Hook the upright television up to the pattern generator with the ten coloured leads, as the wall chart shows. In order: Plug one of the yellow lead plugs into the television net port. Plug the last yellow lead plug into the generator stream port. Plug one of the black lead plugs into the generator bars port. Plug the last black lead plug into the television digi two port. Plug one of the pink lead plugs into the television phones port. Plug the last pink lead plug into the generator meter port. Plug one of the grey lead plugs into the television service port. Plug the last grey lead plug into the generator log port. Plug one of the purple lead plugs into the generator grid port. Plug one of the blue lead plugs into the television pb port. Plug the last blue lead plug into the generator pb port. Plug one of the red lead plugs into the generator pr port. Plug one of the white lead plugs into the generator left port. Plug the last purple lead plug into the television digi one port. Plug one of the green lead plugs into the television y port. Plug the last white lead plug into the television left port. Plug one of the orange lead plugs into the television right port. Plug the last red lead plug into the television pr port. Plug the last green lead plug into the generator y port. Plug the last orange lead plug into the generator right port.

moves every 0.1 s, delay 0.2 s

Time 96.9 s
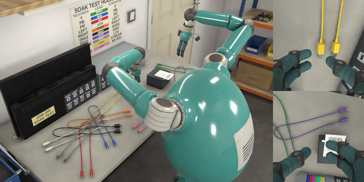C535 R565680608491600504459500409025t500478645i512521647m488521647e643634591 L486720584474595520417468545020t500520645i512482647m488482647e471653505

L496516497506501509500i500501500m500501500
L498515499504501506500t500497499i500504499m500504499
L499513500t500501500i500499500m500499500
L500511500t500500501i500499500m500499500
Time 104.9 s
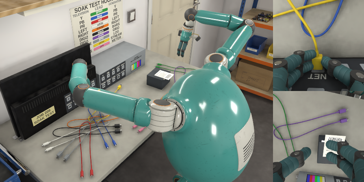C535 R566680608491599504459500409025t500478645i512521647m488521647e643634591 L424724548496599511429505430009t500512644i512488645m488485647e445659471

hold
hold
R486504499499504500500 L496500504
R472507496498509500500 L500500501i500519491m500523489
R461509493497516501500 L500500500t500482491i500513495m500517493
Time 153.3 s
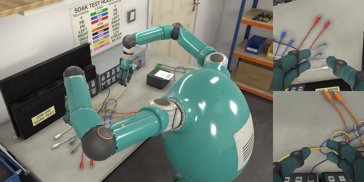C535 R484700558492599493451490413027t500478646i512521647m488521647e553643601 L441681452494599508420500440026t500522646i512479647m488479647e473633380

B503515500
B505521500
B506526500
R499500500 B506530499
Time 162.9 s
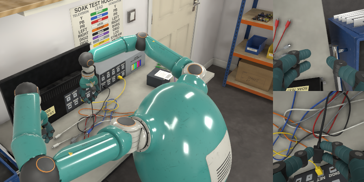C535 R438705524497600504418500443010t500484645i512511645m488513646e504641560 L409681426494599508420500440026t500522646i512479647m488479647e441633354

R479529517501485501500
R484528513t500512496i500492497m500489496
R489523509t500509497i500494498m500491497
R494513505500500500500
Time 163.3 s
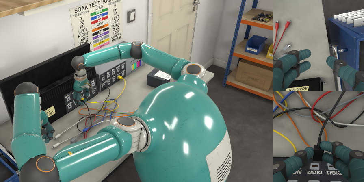C535 R425718533496600503448500415010t500484645i512511645m488513646e498653556 L409681426494599508420500440026t500522646i512479647m488479647e441633354

Rm500491496
hold
hold
R499501503500499502500
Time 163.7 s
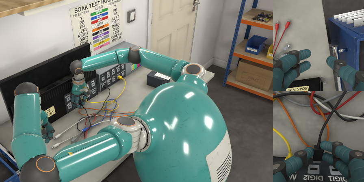C535 R423722535496600502448500414011t500484646i512511645m488513646e497656554 L409681426494599508420500440026t500522646i512479647m488479647e441633354

R498502507500497503500
R497502508500496504500e505498506
R497501507499497503500
R497501506
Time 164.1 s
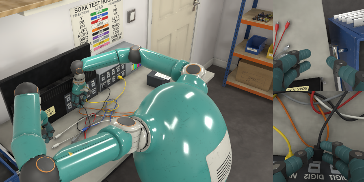C535 R422723537493600502451499413011t500484646i512511645m488513646e499656556 L409681426494599508420500440026t500522646i512479647m488479647e441633354

R496501505500500501500
R496501503
R496500503
R497500502
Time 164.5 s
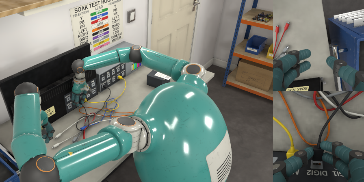C535 R421723539490600502452497412011t500484646i512511645m488513645e499656556 L409681426494599508420500440026t500522646i512479647m488479647e441633354

R498500502
R498500502t500511496i500492497m500490496
Rt500513495i500491496m500488495
Rt500514494i500490495
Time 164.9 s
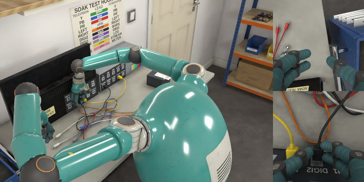C535 R420723540491600501452497412011t500484646i512511645m488513646e498656556 L409681426494599508420500440026t500522646i512479647m488479647e441633354

hold
Rt500517492i500492497m500489496
Rt500520490i500490496m500487495
R498500502t500528485i500483493m500480492
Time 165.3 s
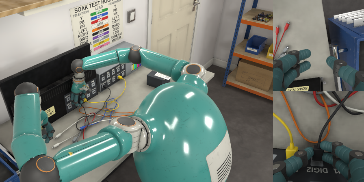C535 R420723540491600501452497412010t500484646i512511645m488513645e498656556 L409681426494599508420500440026t500522646i512479647m488479647e441633354

R496499503t500528485i500482492m500479491
R495499504m500479490
R493499505t500527485m500478490
R492499506501500502500
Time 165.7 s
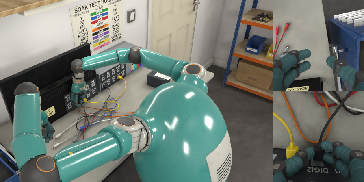C535 R420723540491600501452497412009t500486645i512512645m488513646e498657555 L409681426494599508420500440026t500522646i512479647m488479647e441633354

R492499507502500503500
R491499508
R492499507
hold
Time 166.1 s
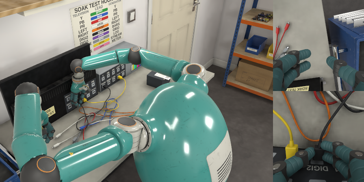C535 R418724541490599502452497412009t500486645i512512645m488513646e497657554 L409681426494599508420500440026t500522646i512479647m488479647e441633354

hold
hold
R496499503
R500499500m500479490
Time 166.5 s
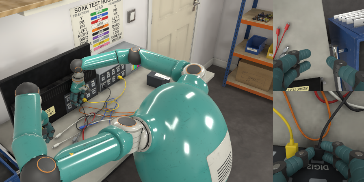C535 R418724541490599502453497412009t500486645i512512645m488513646e497657554 L409681426494599508420500440026t500522646i512479647m488479647e441633354

R501500499t500519490i500487494m500485493
Rt500504497i500500499m500498498
Rt500493500i500508501m500507500
Rt500492501i500510502m500508501
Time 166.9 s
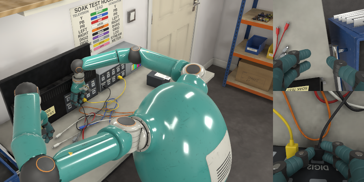C535 R419724541489599503452497412010t500486645i512512645m488513646e498657556 L409681426494599508420500440026t500522646i512479647m488479647e441633354

Rt500492501i500510502m500508501
Rt500496501i500505501m500504501
R500500500t500499500i500501500m500501500
R501498499
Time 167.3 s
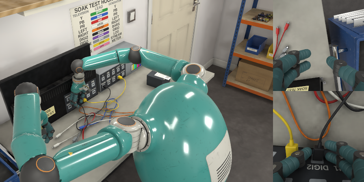C535 R419724541489599503452497412026t500478645i512521647m488521647e498657556 L409681426494599508420500440026t500522646i512479647m488479647e441633354

R505489496
R510479492
R514471489
R517467486e511476509
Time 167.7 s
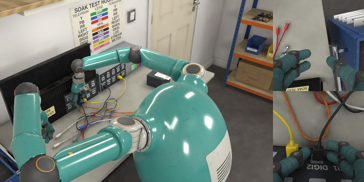C535 R420721539489599503452497412027t500478645i512521647m488522647e500654557 L409681426494599508420500440026t500522646i512479647m488479647e441633354

R516468486e510477507
R515470488e510480506
R513475490e508485504
R510479492e507487503
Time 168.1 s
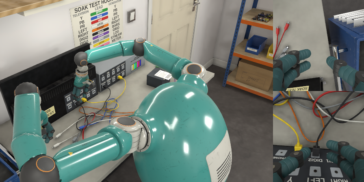C535 R427707534488599503452497412027t500478645i512521647m488522647e504645561 L409681426494599508420500440026t500522646i512479647m488479647e441633354

R506489495
R502497498
hold
hold
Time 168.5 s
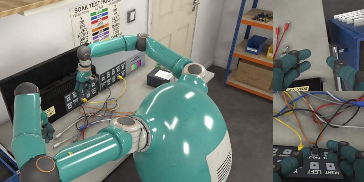C535 R431701531489599503452497412027t500478645i512521647m488522647e506641561 L409681426494599508420500440026t500522646i512479647m488479647e441633354

hold
Rt500493503i500507502m500507502
Rt500476505i500524504m500524504
Rt500459503i500542503m500537503
Rt500455497i500543498m500544498
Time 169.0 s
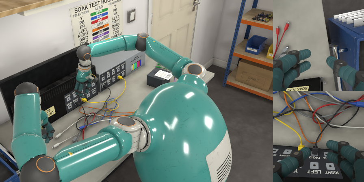C535 R431700531489599503452497412034t500474647i512525648m488525648e505641561 L409681426494599508420500440026t500522646i512479647m488479647e441633354

Ri500531495m500532495
Rm500518496
Ri500507498
hold
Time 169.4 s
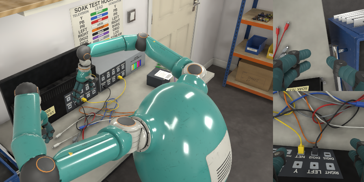C535 R431700531489599503452497412125t500428647i512570648m488570648e505641561 L409681426494599508420500440026t500522646i512479647m488479647e441633354

B499500500
B491500500
B477500500
B467500499
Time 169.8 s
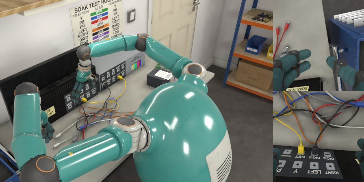C535 R431700531489599503452497412126t500425645i512574647m488574647e506641561 L409681426494599508420500440026t500522646i512479647m488479647e441633354

R504497496500500501500 B470500499
B483500500
hold
hold
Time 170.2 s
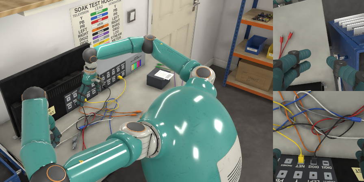C535 R441699523488599503452497412126t500425645i512574647m488574647e516641553 L420680418493599509420500440026t500522646i512479647m488479647e451633346

hold
hold
hold
R500500500
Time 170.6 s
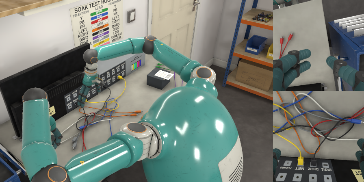C535 R440701524489599502452497412126t500425645i512574647m488574647e515641554 L418681419494599508420500440026t500522646i512479647m488479647e450633346

hold
hold
hold
R511501496500495500500t500503500i500497500m500498500
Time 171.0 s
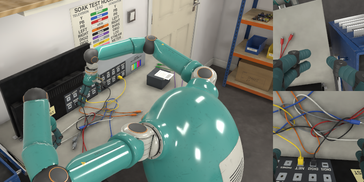C535 R440701524489599502452497412126t500425645i512574647m488574647e515641554 L418681419494599508420500440026t500522646i512479647m488479647e451633346

R523503493500489499500t500512500i500489500m500489500
R533504491500484498500t500512500i500488500m500489500
R539504489500479498500t500511500i500489500m500490500
R545505487500475498500t500508500i500489500m500490500
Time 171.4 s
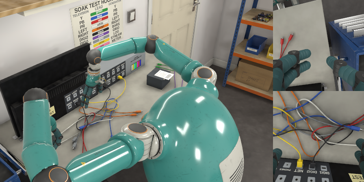C535 R447701522489599501462497408118t500432646i512567647m488567647e520641558 L418681419494599508420500440026t500522646i512479647m488479647e451633346

R551505485500471497500t500506500i500489500m500490500e525498517
R554506485501470496500t500505500i500489500m500490500e524497515
R555506484501469496500t500505500i500489500m500490500e522500513
R555508484501469497500t500507499i500489495m500490498e521503512
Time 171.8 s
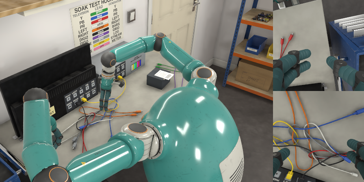C535 R467703516492600498500498400095t500442646i512553647m488555647e531641566 L418681419494599508420500440026t500522646i512479647m488479647e451633346

R553510485502470497500t500508499i500489491m500490494e518500509
R547518486502472497500t500508500i500487485m500488489
R538525488501474497500t500508497i500489488m500487486
R524531493501478498500t500509493i500489492m500489489
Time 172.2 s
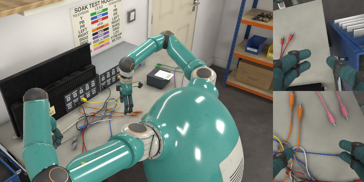C535 R490707510497600499544500410073t500450645i512539641m488542644e538642570 L418681419494599508420500440026t500522646i512479647m488479647e451633346

R513533496501482499500t500509490i500490497m500490493
R506530498501487499500t500512487i500494499m500491498
R502524500501494499500t500510491i500495500m500494500
R500514500t500508494i500496500m500495500
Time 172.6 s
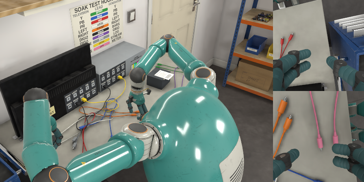C535 R500720507500600499569500428047t500462637i512525631m488527631e538651571 L418681419494599508420500440026t500522646i512479647m488479647e451633346

R500506500500500500500t500506498i500497500
Rt500505500
Rt500505500
R500500500499500500500t500504500
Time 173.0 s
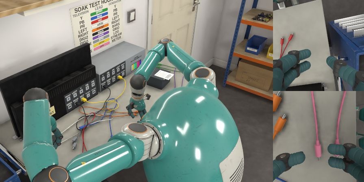C535 R500725507500600500571500430032t500472629i512521631m488522631e537653571 L418681419494599508420500440026t500522646i512479647m488479647e451633346

R499504500496500499500t500503500i500497500m500497500
R498509500493500498500t500504500i500496500m500495500
R498511500491500497500t500504500m500496500
R498511500491500498500t500504500
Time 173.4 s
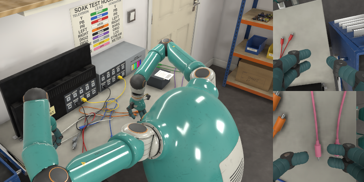C535 R500727507501600496571496430026t500477630i512520631m488520631e539655572 L418681419494599508420500440026t500522646i512479647m488479647e451633346

R499512500494500499500t500502499i500498499m500498499
R500514500t500502500i500499500m500499500
R500513500t500501499i500498499m500498499
R500510500t500499500i500500501m500500501
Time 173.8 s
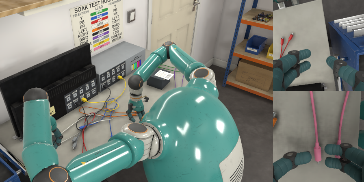C535 R499732507504599485571487431019t500481629i512517630m488517630e542660574 L418681419494599508420500440026t500522646i512479647m488479647e451633346

Rt500501500m500501500
Rt500500501
Rt500503501i500496500m500496500
Rt500504501i500495500
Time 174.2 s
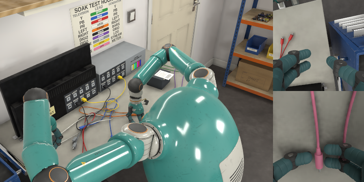C535 R499735506504599485571487431017t500482629i512516631m488516630e542662574 L418681419494599508420500440026t500522646i512479647m488479647e451633346

R500502500t500504501i500495500
Rt500504500i500495499m500495500
Rt500503500i500495499m500498500
Rt500498500i500495500m500501500
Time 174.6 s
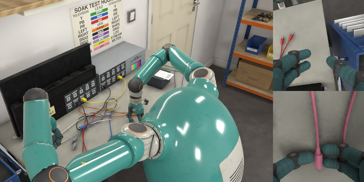C535 R499735507504599485571487431009t500486629i512512631m488513630e542662574 L418681419494599508420500440026t500522646i512479647m488479647e451633346

Rt500501499i500498499m500498499
Rt500504498i500496498m500495498
Rt500508496i500494496m500493497
R501501500
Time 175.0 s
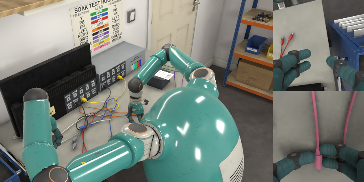C535 R499735506504599485571487431007t500486629i512509631m488512630e542662574 L418681419494599508420500440026t500522646i512479647m488479647e451633346

hold
hold
Rm500494498
R501496500t500510494i500491495m500491496
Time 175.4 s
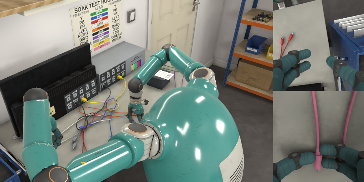C535 R499735506504599485571487431005t500487628i512509630m488511630e542662574 L418681419494599508420500440026t500522646i512479647m488479647e451633346

R501486500t500511494i500490495
R500474500500502500500m500490495
R499465500500507500500t500512493e503475500
R495459503500514499500m500489495e506471501
